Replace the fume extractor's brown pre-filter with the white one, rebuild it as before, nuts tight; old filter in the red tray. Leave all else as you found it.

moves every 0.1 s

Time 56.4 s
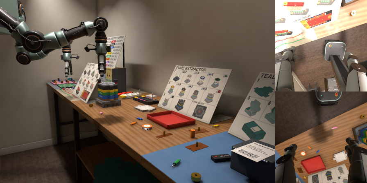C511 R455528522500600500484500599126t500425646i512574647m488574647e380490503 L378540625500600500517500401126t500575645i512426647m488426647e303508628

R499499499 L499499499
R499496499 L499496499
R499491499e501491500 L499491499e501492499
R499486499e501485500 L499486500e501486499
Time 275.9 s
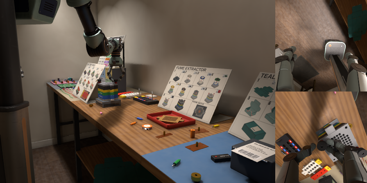C511 R465546599500600500401500488027t500477645i512522647m488521646e451496520 L311535567500600500599500487126t500575645i512426647m488426647e286504496

R500499500500441500500
R499499500500440500500
R499499499500440500500
R499499499500453500500
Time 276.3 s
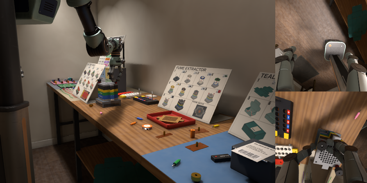C511 R465546599500600499444500417027t500477645i512522647m488521646e451495521 L311535567500600500599500487126t500575645i512426647m488426647e286504496

R500499499501476500500
hold
R500499499500499500500
R500499499
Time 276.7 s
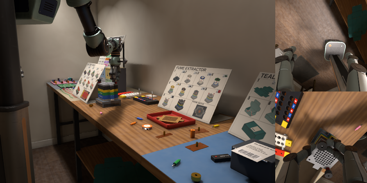C511 R465546599500600500462500407027t500477645i512522647m488521646e451495521 L311535567500600500599500487126t500575645i512426647m488426647e286504496

hold
Rt500504500i500495500m500495500
R500499498500501500500
R501499498500514500500t500504500i500495500
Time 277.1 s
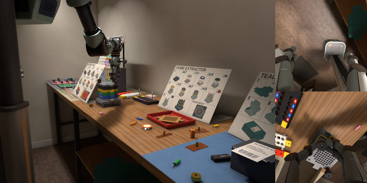C511 R464546599500600500460500408021t500480645i512518647m488519647e451495521 L311535567500600500599500487126t500575645i512426647m488426647e286504496

R501499499500536500500t500504500i500495500m500501500
R501499499500553500500t500500501i500499500m500499500
R501499499501559500500t500504499i500497499m500495499
R500499499501560500500t500508497i500494497m500490497
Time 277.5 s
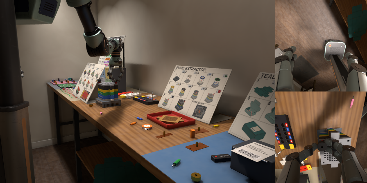C511 R465546598500600500409500458018t500482646i512517647m488518647e451495520 L311535567500600500599500487126t500575645i512426647m488426647e286504496

R500499499500559500500t500512495i500491497m500488496
R500499499500561500500i500491497
R500499499500559500500t500512495i500490497m500489496
R500499499500559500500
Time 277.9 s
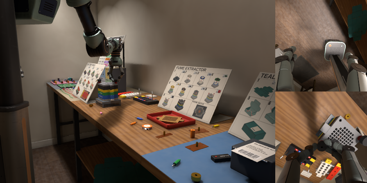C511 R465546598500600500409500541016t500483645i512515646m488517646e451496520 L311535567500600500599500487126t500575645i512426647m488426647e286504496

R500499499500560500500
R500499499500560500500i500491497
R500499499500559499500
R500499499500561499500
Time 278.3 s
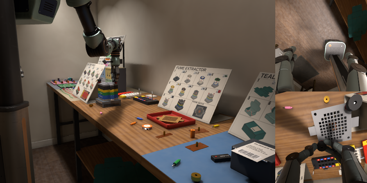C511 R464546598500600500461500592016t500483645i512515646m488517646e451496520 L311535567500600500599500487126t500575645i512426647m488426647e286504496

R500499499500560500500
R501499499500560500500
R501499499500559500500t500511496i500492497m500490497
R500499499500560500500t500509497i500494498m500492498
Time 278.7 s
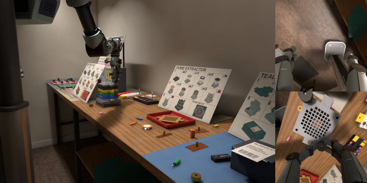C511 R464546598500600500544500590016t500483645i512515646m488517646e451496520 L311535567500600500599500487126t500575645i512426647m488426647e286504496

R500499499500560500500t500511496i500492497m500491497
R500499499500560500500m500490497
R500499499500560499500t500509496i500494498m500492497
R500499499500561499500t500510496m500491497
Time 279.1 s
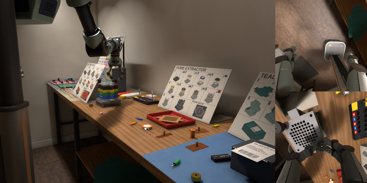C511 R464546599500600500597500526016t500482645i512515646m488517647e450496520 L311535567500600500599500487126t500575645i512426647m488426647e286504496

R500499499500561500500t500512495i500492497m500490496
R500499499500560500500m500489496
R501499499500560500500
R500499499500560500500
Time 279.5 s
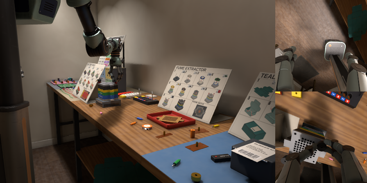C511 R464546599500600499582500443016t500482645i512515646m488516646e450495521 L311535567500600500599500487126t500575645i512426647m488426647e286504496

R500499499501559500500t500508497i500495498m500494498
R500499499501559500500t500501500i500499500m500499500
R500499499500545500500t500499500i500501500m500501500
R500499499500503500500t500498500i500503500m500502500
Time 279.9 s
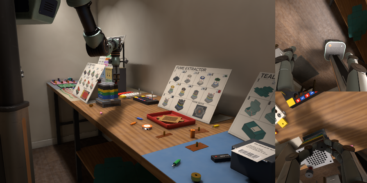C511 R465546599500600500517500401019t500481645i512516646m488518647e451495521 L311535567500600500599500487126t500575645i512426647m488426647e286504496

R499499499500463500500t500497500i500504500m500503500
R498499499500444500500
R499498499500440500500m500502500
R500498498500440500500i500502500
